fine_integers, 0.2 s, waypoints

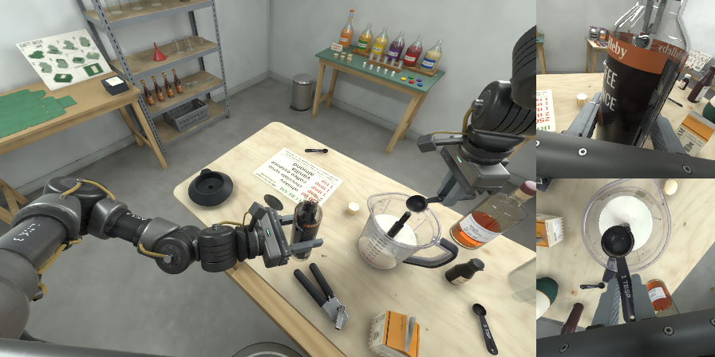R 457 -344 299, -1 -11 -99, 100 1 -1, 17. L 396 -66 220, 36 -92 -16, -93 -36 0, 56. Base. Head 5 49. Camera 128 9 693, 66 6 -75, 9 -100 0
45727,-34426,29884,21561,21833,-1322,1677,39596,-6605,21958,16202,-11094,13747,5552,0,0,0,862,8490

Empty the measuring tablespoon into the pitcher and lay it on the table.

45709,-34607,29823,21585,21825,-1325,1292,39581,-6755,22047,16206,-11103,13745,4772,-2,0,1,861,8487
